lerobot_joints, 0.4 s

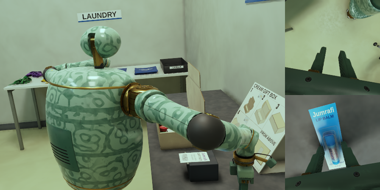R joints 92 112 -113 120 100 -78 90, 232 -521 17, -1 1 -100, -84 -54 0, 39. L joints 105 82 -87 129 139 -120 -1, 348 353 198, 0 -1 -100, -100 0 0, 30. Torso joints 333. Base. Camera -579 -891 638, 67 69 -27, 70 -71 -8
{"right_j1.pos": 92.4, "right_j2.pos": 111.9, "right_j3.pos": -112.6, "right_j4.pos": 119.9, "right_j5.pos": 99.9, "right_j6.pos": -78.3, "right_j7.pos": 89.5, "right_grip.pos": 35, "left_j1.pos": 105.3, "left_j2.pos": 82.1, "left_j3.pos": -87.4, "left_j4.pos": 129.5, "left_j5.pos": 139.0, "left_j6.pos": -120.1, "left_j7.pos": -1.2, "left_grip.pos": 27, "t1.pos": 333.3, "forward.pos": 0.0, "left.pos": 0.0, "turn_left.pos": 0.0}

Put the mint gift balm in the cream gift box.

{"right_j1.pos": 92.3, "right_j2.pos": 111.9, "right_j3.pos": -112.6, "right_j4.pos": 119.9, "right_j5.pos": 100.0, "right_j6.pos": -78.3, "right_j7.pos": 89.5, "right_grip.pos": 31, "left_j1.pos": 105.3, "left_j2.pos": 82.1, "left_j3.pos": -87.4, "left_j4.pos": 129.5, "left_j5.pos": 139.0, "left_j6.pos": -120.1, "left_j7.pos": -1.2, "left_grip.pos": 27, "t1.pos": 333.3, "forward.pos": 0.0, "left.pos": -0.1, "turn_left.pos": 0.0}
